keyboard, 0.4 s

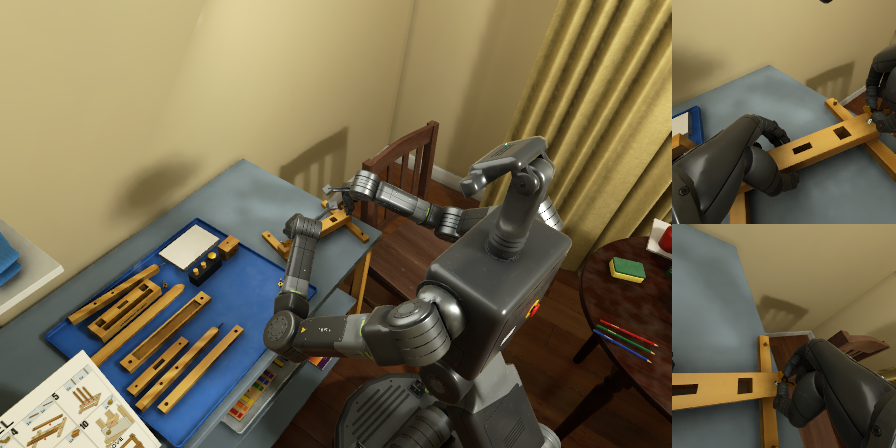R 111 1076 1112, 0 100 0, -16 0 99, 1, tips 18 34 106, 19 56 108, 6 45 63, -10 43 56, -22 42 51. L -6 1097 1012, 32 91 27, 64 0 -76, 42, tips 15 -18 125, 24 -76 125, 6 -75 125, -10 -40 66, -21 -39 60. Base. Camera 1137, 5 72 70, 100 -7 0

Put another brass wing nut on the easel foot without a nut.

R> x1 L> x24 thumb 0 -2 0 index 0 3 0 middle 0 3 0
